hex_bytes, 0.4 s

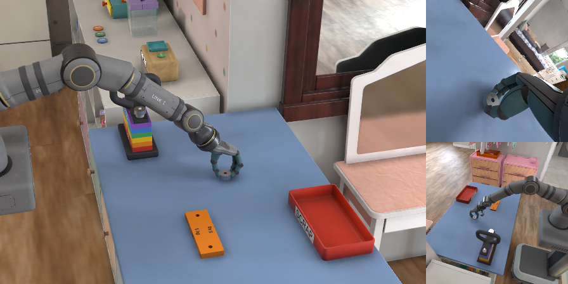R 50 1060 1587, 0 100 0, 97 0 26, 24, tips 14 20 105, 20 57 106, 6 57 105. Base. Camera 1081, 1 52 85, 100 -2 0

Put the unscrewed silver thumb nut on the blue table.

7FB7FE811800800800A577F374382980888381880286E81A800800800
